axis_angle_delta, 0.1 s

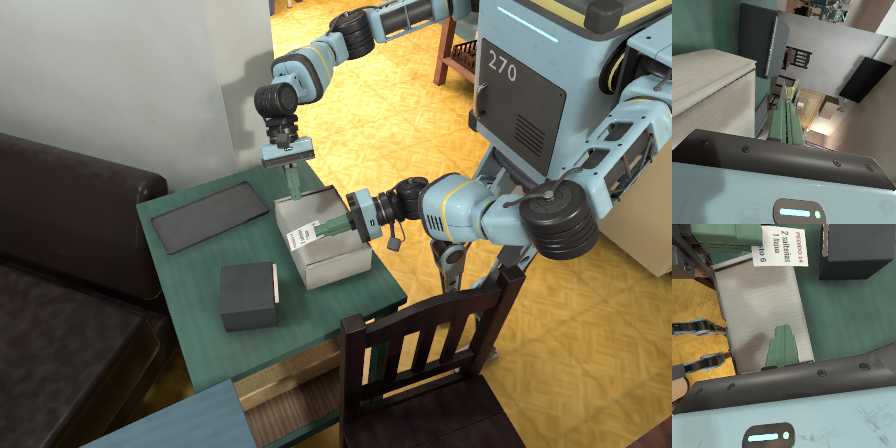R 594 -71 142, 4 50 -87, 100 -7 1, 0. L 588 58 142, 95 -20 -25, 25 -6 97, 0. Base. Camera 837 669 856, -29 -63 -72, -91 42 0

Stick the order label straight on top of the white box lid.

right position: 0.0 0.0 -0.1; rotation: -0.11 0.96 -0.27 0.1; gripper: 0.0
left position: -3.5 -3.5 -0.9; rotation: 0.00 0.00 1.00 3.5; gripper: 0.0
base: 0.0 0.0 0.0
